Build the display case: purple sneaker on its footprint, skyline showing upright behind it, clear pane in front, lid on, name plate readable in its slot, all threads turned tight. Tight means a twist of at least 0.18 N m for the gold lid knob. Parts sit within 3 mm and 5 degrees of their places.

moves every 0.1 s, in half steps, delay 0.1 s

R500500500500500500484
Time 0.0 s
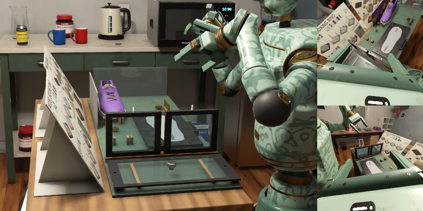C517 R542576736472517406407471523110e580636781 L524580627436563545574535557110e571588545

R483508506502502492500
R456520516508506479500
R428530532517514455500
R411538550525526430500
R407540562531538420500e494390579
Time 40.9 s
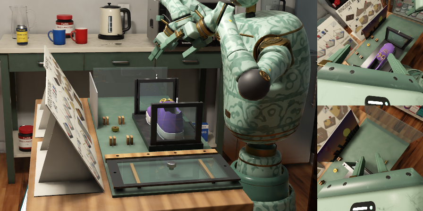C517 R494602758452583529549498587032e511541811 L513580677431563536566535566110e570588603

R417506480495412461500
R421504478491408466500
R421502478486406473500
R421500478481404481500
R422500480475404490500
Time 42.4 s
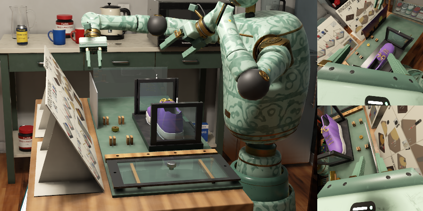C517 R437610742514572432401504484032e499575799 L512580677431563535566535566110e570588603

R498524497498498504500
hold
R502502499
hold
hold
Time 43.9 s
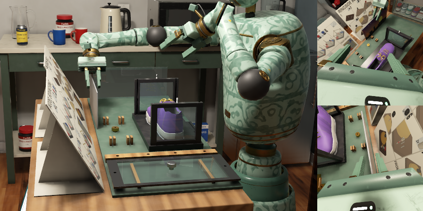C517 R438627736515570430402501481029e499585794 L512580677431563536566535566110e570588603

hold
hold
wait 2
R501470502
R502442499
R516420488
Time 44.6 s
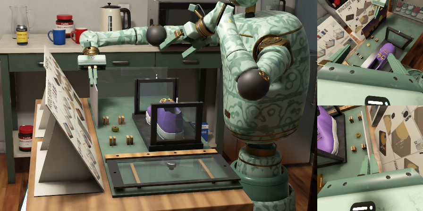C517 R437623736515570430402501481004e499584795 L512580677431563536566535566110e570588603

R534414472499500503500
R559412452499500506500
R578418436499500506500
R590424426499500506500
R592426424497498507500
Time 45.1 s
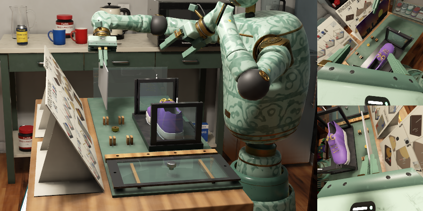C517 R451602725511571431402498481004e500574806 L512580677431563536566535566110e570588603

R592426424497498507500
R592426424497498507500
R594428423500500507500
R594428423500500507500
R590430426500498507500
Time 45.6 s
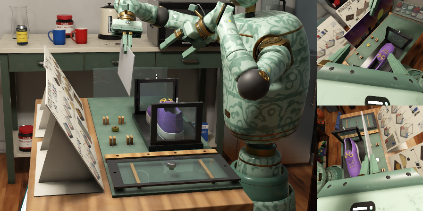C517 R478582703506572430402490481004e502562805 L512580677431563536566535566110e570588603

R585442431499498506500
R570474443498500504500
R552506459498500504500e501490478
R530530477e499504494
R514540492
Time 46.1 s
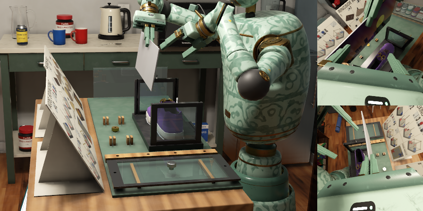C517 R494577690503571430403486481004e502556797 L513580677431563536566535566110e570588603

R503530498
R503514501
hold
hold
hold
